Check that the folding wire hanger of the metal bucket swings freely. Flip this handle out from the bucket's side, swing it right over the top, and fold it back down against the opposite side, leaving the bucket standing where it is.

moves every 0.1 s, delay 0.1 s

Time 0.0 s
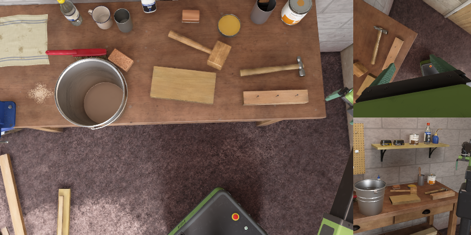C582 R645771300500600500570500428110e635704277

hold
R497500502
R492500505501501499500
R481500511503502497500
R469499518504504495500
R456499525506505493500
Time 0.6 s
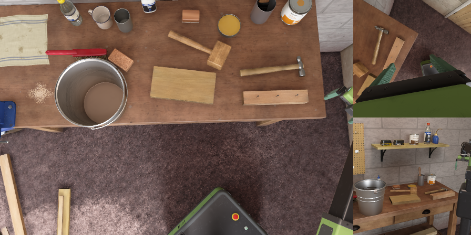C582 R641771302502600502569500427110e630704278

R446498530508506493500
R438497532510506493500
R435496531511506493500
R432495530511506494500
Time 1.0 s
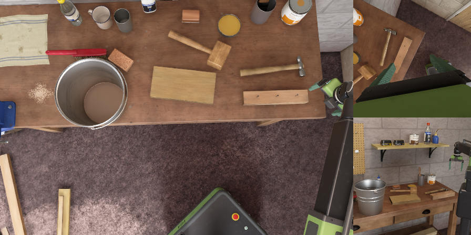C582 R624770311510599510564501423110e608704280

R431494528512505495494
R430493526513505496500
R430492523513504497495
R429491520513504498500
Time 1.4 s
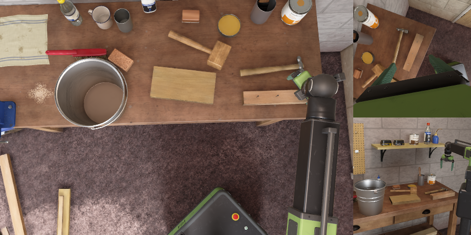C582 R602768320517596522559508420099e585704280

R428490518514504499495
R428490516514503500500
R427489514514503501494
R427488511514502502500
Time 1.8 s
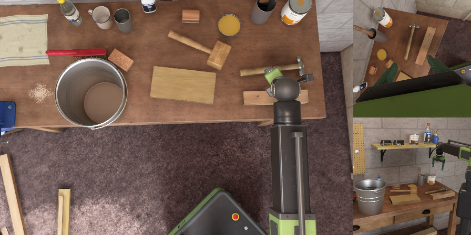C582 R578765325520592535556519419088e564704276

R426488509514502503494
R426487506513501504500
R426487504513501505495
R426486501513500505500
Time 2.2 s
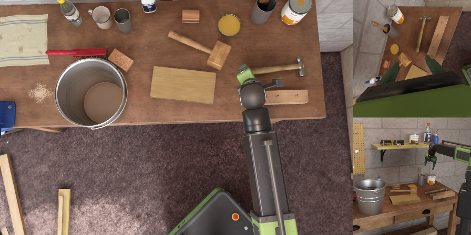C582 R554761328518586548553533422077e544704270

R425486499513500506494
R425486496513499507500
R426486494513499508496
R426485491512499508500
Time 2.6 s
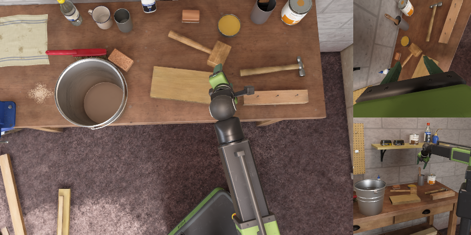C582 R530757327513579559550547427067e527704262

R426485489512498509496
R426484486511498509500
R427484484511497510494
R428483481510497511500
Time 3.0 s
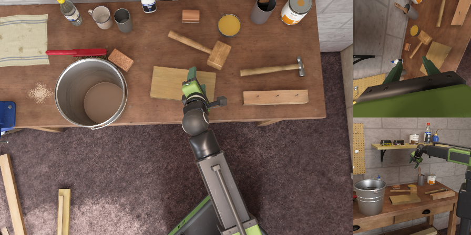C582 R506752323505572570546560435057e512704253

R429483479509496511500
R429483476509496511500
R430483474508496512500
R430483471508495512500
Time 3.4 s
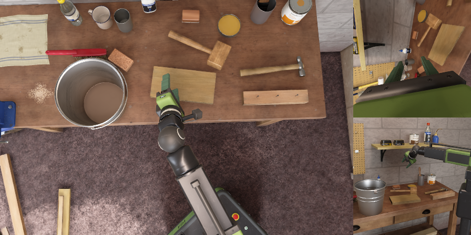C582 R483747316494564577540572443057e498704242

R432483469507495513500
R433483466506494513500
R434483464506494513500
R436483462505494513500
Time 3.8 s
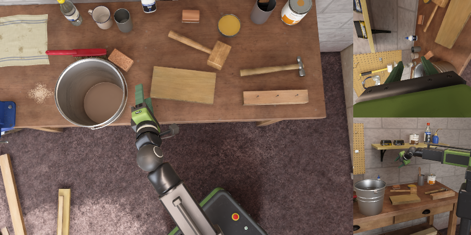C582 R461742306481556581532581451057e487704230

R437483461505493513500
R442484461504493512500
R448485463503494511500
R457487468502495510500
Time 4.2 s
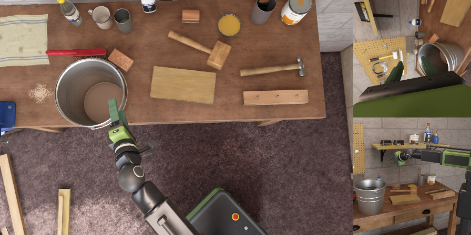C582 R441736293468548582524587458057e479704219

R466489473501495508500
R475492480501496506500
R483494485501497504500
R490497491501498503500
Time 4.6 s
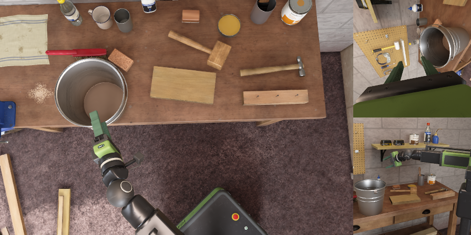C582 R430733284461544581518590460057e475703213

hold
R498500499
hold
hold
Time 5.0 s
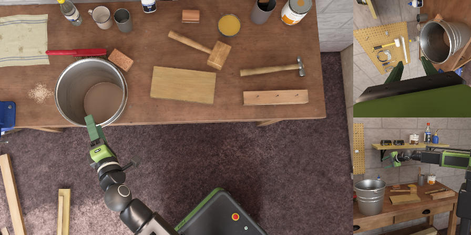C582 R428733283459542581517591461057e474704212

hold
R500503500
R500508500e500507500
R500514500e500514500
R500521500e500520500
R501527500e500525501
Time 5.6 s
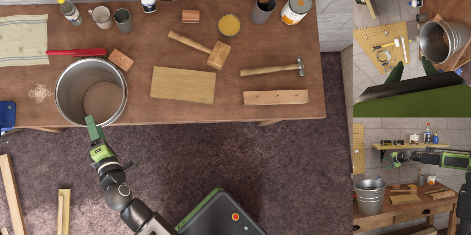C582 R428735283459543581517590461057e474708212

R501533500e499529501
R501537500e499530502
R500537500e498530502
R500534501e499530501
